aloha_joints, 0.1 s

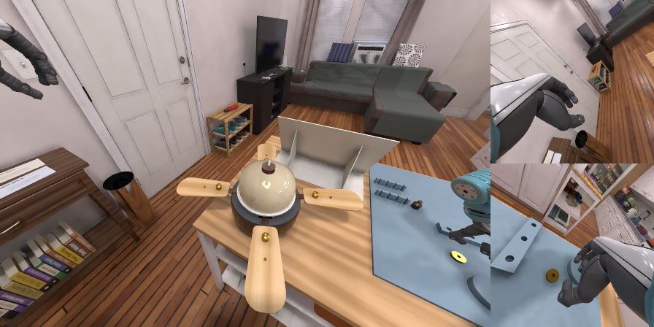R joints 96 76 -108 78 70 -97 141, 372 -635 69, 0 0 -100, -73 -68 0, 27, tips 16 18 106, 16 76 108, 6 43 74. L joints 141 75 -90 109 80 -79 37, 507 388 467, 34 1 -94, -94 -5 -34, 26, tips 15 -26 124, 21 -68 125, 5 -68 125. Torso joints 259. Base. Head 0 39. Camera 173 0 545, 78 0 -63, 0 -100 0
[2.466, 1.315, -1.563, 1.897, 1.391, -1.377, 0.637, 0.28, 0.015, -0.026, 0.124, 0.021, -0.068, 0.125, 0.005, -0.068, 0.125, 1.676, 1.332, -1.884, 1.358, 1.218, -1.698, 2.463, 0.28, 0.016, 0.018, 0.106, 0.016, 0.076, 0.108, 0.006, 0.043, 0.074, 0.259, 0.000, 0.000, 0.000, 0.000, 0.681]

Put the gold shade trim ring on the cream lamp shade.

[2.466, 1.315, -1.563, 1.897, 1.391, -1.377, 0.637, 0.27, 0.015, -0.026, 0.124, 0.021, -0.068, 0.125, 0.005, -0.067, 0.125, 1.655, 1.325, -1.888, 1.350, 1.215, -1.674, 2.476, 0.28, 0.016, 0.018, 0.106, 0.016, 0.076, 0.108, 0.007, 0.043, 0.075, 0.259, 0.000, 0.000, 0.000, -0.001, 0.682]
